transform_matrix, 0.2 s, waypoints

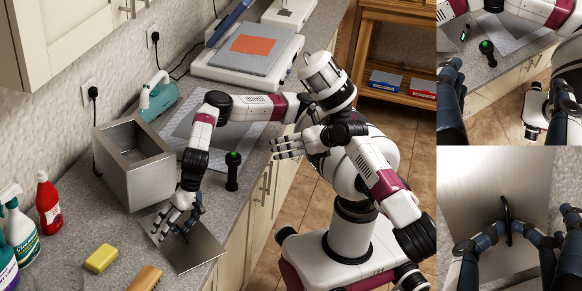R 724 27 30, 26 14 -96, 95 15 28, 7, tips 0 -14 145, 23 78 145, 0 10 147, -23 78 145. L 360 38 261, 19 -76 -62, -98 -17 -9, 126, tips 0 76 145, 23 -74 147, 0 -74 147, -23 -74 147. Camera 1127 1151 1236, -34 -73 -60, -92 40 3
right matrix: -0.180 0.949 0.258 0.724 0.979 0.148 0.139 0.027 0.094 0.278 -0.956 0.030; gripper: 0.007; thumb: 0.000 -0.014 0.145; index: 0.023 0.078 0.145; middle: 0.000 0.010 0.147; ring: -0.023 0.078 0.145
left matrix: 0.042 -0.981 0.190 0.360 -0.623 -0.174 -0.762 0.038 0.781 -0.087 -0.619 0.261; gripper: 0.126; thumb: 0.000 0.076 0.145; index: 0.023 -0.074 0.147; middle: 0.000 -0.074 0.147; ring: -0.023 -0.074 0.147

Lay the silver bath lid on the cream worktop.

right matrix: -0.181 0.949 0.258 0.724 0.979 0.148 0.140 0.027 0.094 0.278 -0.956 0.037; gripper: 0.032; thumb: 0.000 -0.030 0.145; index: 0.023 0.094 0.136; middle: 0.000 0.028 0.147; ring: -0.023 0.092 0.137
left matrix: 0.041 -0.981 0.190 0.360 -0.623 -0.174 -0.762 0.037 0.781 -0.087 -0.618 0.261
